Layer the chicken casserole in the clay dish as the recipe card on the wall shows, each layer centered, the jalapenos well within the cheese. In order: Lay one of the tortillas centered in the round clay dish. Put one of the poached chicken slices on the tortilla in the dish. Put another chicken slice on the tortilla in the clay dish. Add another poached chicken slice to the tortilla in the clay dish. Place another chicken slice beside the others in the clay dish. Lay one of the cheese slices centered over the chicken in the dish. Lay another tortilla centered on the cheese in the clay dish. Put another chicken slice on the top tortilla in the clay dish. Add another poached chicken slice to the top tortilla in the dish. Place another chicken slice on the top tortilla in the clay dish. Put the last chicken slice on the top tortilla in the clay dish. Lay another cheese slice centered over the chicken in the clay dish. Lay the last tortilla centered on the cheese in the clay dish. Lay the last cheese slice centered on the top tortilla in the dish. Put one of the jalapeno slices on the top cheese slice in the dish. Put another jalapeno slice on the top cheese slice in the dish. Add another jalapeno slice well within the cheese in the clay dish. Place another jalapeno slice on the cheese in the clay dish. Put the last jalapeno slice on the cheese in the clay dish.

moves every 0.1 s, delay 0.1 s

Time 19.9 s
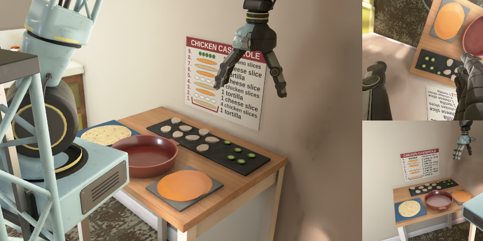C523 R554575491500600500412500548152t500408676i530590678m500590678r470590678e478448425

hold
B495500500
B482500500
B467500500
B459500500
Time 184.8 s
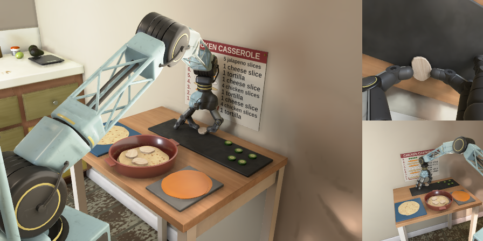C523 R528654580501600500410501543032t500470658i530610668m500525660r470610668e491541479

R494478492500510500500
R487476483500521500500
R482479476500529501500
R481485474501533502500
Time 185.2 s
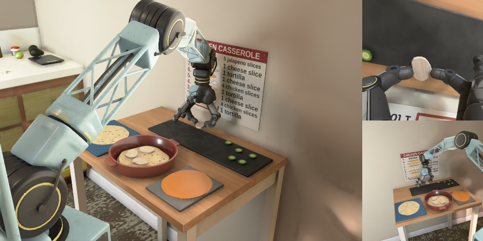C523 R524645575501600500421501562032t500470658i530610668m500525660r470610668e487533476

R481493474501534502500
R480497473500534501500
R480499473500534501500
R481499474501533501500
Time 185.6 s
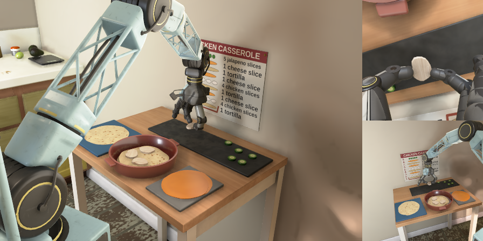C523 R515642564500600502463498593032t500470658i530610668m500525660r470610668e479518468

R481499474501533501500
R480499473501534500500
R479500473501534500500
R480499473501533500500
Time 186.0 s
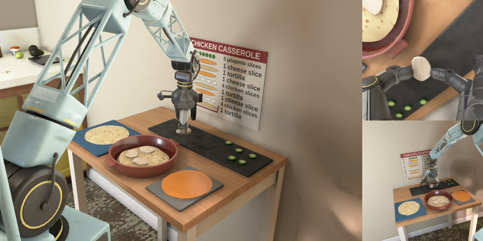C523 R507642552501600505514495599032t500470658i530610668m500525660r470610668e469507462

R481499473500533500500
R480499474500534500500
R480499474501534500500
R480499474501533499500
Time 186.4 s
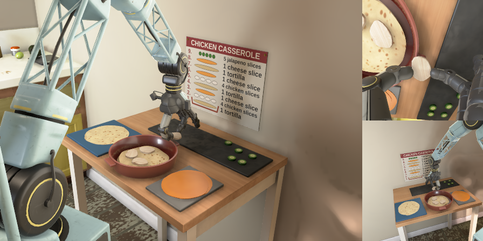C523 R498641540504600506561493579032t500470658i530610668m500525660r470610668e457499457

R480500474500533499500
R480500474499534499500
R480501474500534499500
R480505474500533499500m500497499
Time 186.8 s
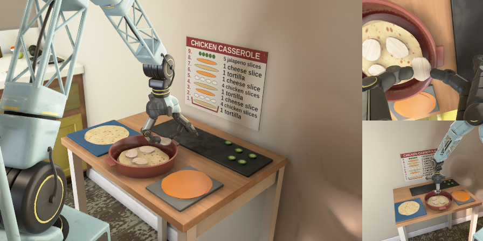C523 R489641529508600504592491538032t500470658i530610668m500525660r470610668e444493453

R482510477499530499500
R486516482499524499500t500503499
R491519488499516499500
R496520494499508500500m500497499
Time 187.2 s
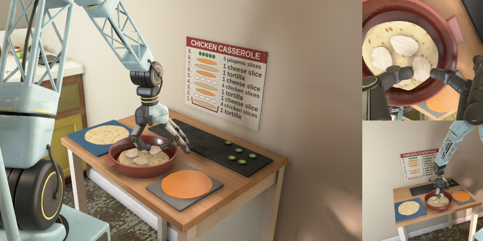C523 R482646519510599500599490498031t500470658i530610668m500525660r470610668e435491452

R498515497500503500500t500501499i500501499m500498499r500501499
R500507499t500498500i500507495m500503500r500507495
Rt500494501i500513490m500509501r500513490
Rt500493501i500513490m500510501r500512491
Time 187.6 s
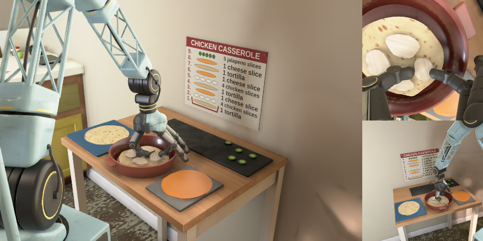C523 R482651518511599500599489493031t500471657i530614666m500525659r470613666e434493456

Rr500509493
hold
hold
Rt500499500i500501499
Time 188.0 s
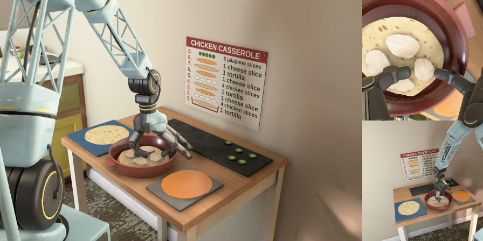C523 R482651518511599500599489493045t500465658i530624658m500533660r470625657e434493456

hold
hold
R500492499t500502500m500497500
R501484496500498500500t500505500m500495500
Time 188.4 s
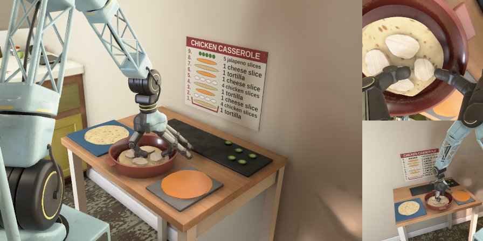C523 R482651518511599500599489493045t500464658i530625657m500533660r470625657e434493456

R505477484500491500500t500508500
R511476471500483501500t500506500m500495500
R515484459500477501500t500504500m500496500
R518495452500473500500t500500499i500498502m500497499r500499501
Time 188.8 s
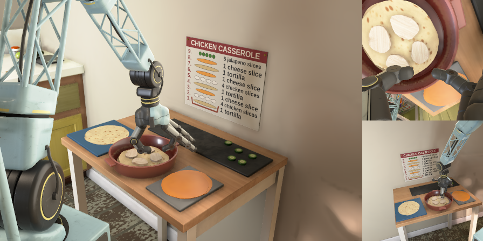C523 R485642509510599502599490511033t500471658i530625657m500527660r470625657e436487445

R517501451499472500500t500499500i500499500m500499500r500499500
R517501453499473501500t500498500i500500499
R516502456499475501500t500501499i500498501m500497499r500499501
R515504458499476500500t500501500i500502499m500500501r500503497
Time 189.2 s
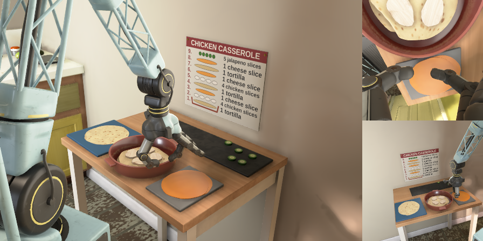C523 R492642489508600505586491550032t500470658i530623657m500526660r470620661e443482430

R514508461500478500500i500501500m500499500
R513514466500481500500t500502500i500497503m500498500r500501499
R511518473499485500500i500499500m500500501r500503497
R506519485499491500500t500501500i500501499m500501500
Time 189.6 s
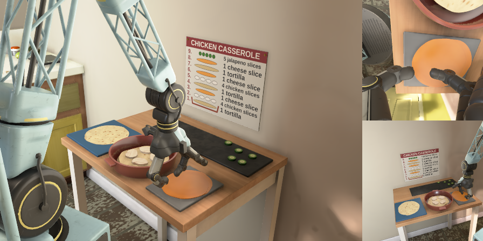C523 R498646472506600507566491575029t500472658i530623659m500524660r470620661e449480422

R502515494499496500500m500501500r500505496
hold
R500501500
hold
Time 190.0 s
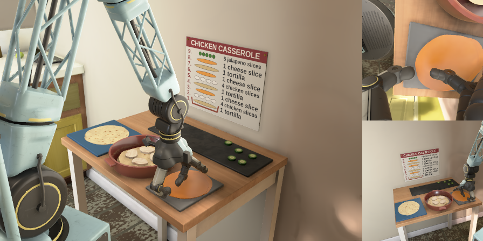C523 R499651470505600507561492579029t500472658i530625656m500525660r470623658e454482424

hold
R500501500
R499503500
R499505501
R499505501
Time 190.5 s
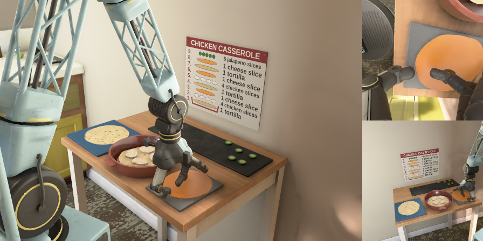C523 R499652470505600507561492579029t500472658i530625656m500525660r470624657e454482425

R499505500
R499506500
R500506500
R500504500
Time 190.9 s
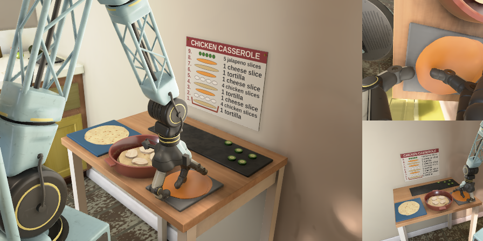C523 R498654470505600506561492579029t500472658i530625656m500525660r470624657e455483427

R500500500
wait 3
Rm500501501
hold
Rt500500501
hold
R500502500
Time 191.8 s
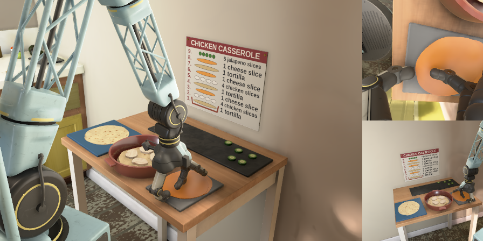C523 R498655470505600506561492579029t500473658i530625656m500525660r470624657e456484427

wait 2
R501502500499500501500
Rt500501500m500499500
R500502500499500501500t500505500m500495500
hold
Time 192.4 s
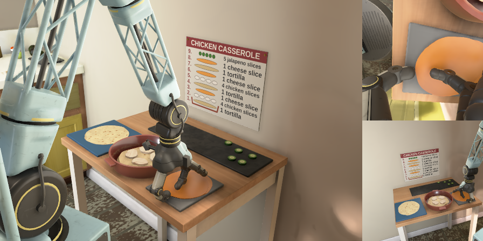C523 R498655470504600506561493579028t500473658i530625656m500524660r470624657e456484428

hold
Rt500503500m500501500
Rt500503500
Rt500503500
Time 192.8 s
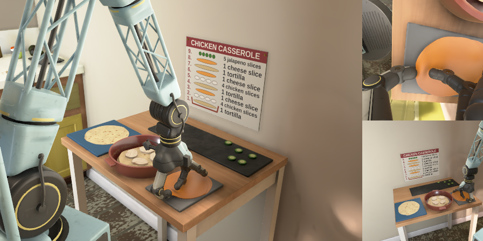C523 R498655470504600505561493579022t500478658i530625656m500523659r470624657e456484428

Rt500503500m500501501
Rt500503500
Rt500503500
R500501500t500503500
Rt500503500
Rt500503500
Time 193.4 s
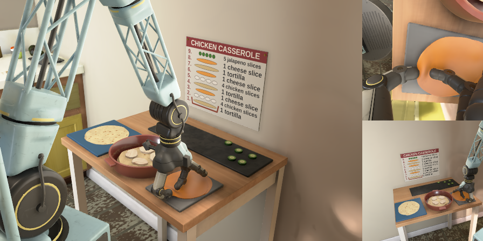C523 R498655470504600505561493579018t500482658i530625656m500524659r470624657e456484428

hold
Rt500503500
hold
Rt500503500
hold
Rt500503500
hold
